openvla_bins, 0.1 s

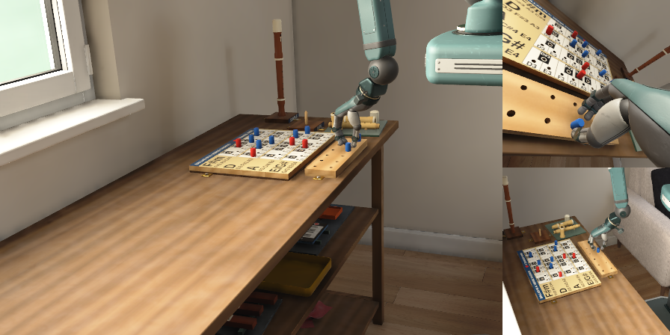R 269 -73 1746, 7 95 31, -62 -20 76, 24, tips 15 27 124, 24 66 125, 7 66 125. Base. Camera 1318, -7 -95 -31

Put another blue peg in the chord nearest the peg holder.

128 129 128 128 128 128 64 128 128 128 128 128 128 128 128 128 128 128 128
